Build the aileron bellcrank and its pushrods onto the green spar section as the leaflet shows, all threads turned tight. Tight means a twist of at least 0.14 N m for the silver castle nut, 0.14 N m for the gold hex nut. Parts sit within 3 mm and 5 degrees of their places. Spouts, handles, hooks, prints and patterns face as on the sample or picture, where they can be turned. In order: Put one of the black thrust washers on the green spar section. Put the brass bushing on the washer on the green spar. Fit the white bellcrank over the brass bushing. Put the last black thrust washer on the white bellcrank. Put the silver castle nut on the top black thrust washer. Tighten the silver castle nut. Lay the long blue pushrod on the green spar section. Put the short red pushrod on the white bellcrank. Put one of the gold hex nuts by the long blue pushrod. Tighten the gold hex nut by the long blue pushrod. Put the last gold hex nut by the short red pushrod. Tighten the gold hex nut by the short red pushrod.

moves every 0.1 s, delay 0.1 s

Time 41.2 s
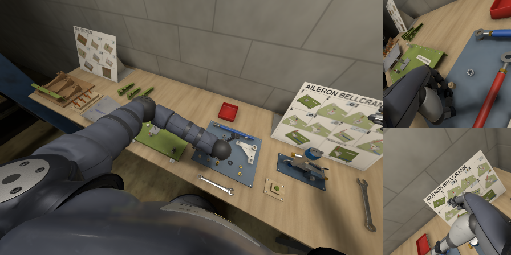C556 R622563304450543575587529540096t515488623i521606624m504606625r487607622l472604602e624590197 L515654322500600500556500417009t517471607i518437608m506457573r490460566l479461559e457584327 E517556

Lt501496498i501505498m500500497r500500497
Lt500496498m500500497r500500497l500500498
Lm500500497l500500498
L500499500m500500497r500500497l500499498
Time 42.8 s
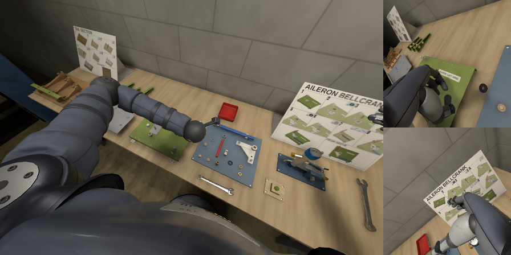C556 R622563304450543575587529540096t515488623i521606624m504606625r487607622l472604602e624590197 L489635332500600500546499411003t518467605i519442606m506456564r490458557l478459552e422565330 E517556

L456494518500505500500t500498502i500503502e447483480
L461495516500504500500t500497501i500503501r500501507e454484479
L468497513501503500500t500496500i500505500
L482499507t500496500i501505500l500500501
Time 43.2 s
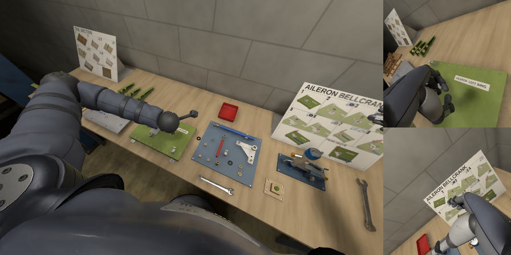C556 R622563304450543575587529540096t515488623i521606624m504606625r487607622l472604602e624590197 L470633340501600499540499408000t518464607i519445608m506457574r490460566l479461559e402559321 E517556

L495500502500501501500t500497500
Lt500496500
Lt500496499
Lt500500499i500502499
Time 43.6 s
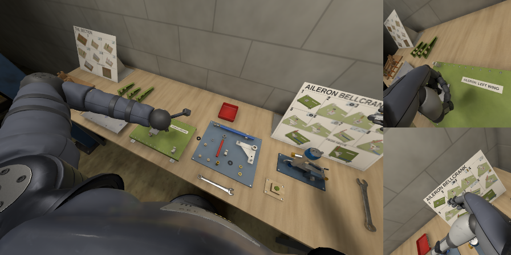C556 R622563304450543575587529540096t515488623i521606624m504606625r487607622l472604602e624590197 L467632341500600500538500408000t518461607i520448608m506457574r490460566l479461560e401559320 E517556

Lt500499498i500503498m500500499r500500499l500500499
Lt500501499i500499499
Lt500506501i499491500m500499500r501500500l501500500
Lt500510500i498486500m500500501r500500501l501500501
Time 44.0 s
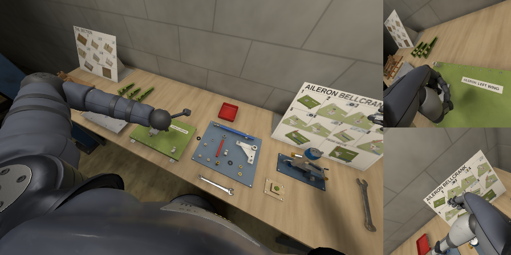C556 R622563304450543575587529540096t515488623i521606624m504606625r487607622l472604602e624590197 L468633341500600500538500408000t517461606i519448608m506457573r490460565l478461559e401559320 E517556

Lt500511501i498487500
hold
Lt500503500
hold
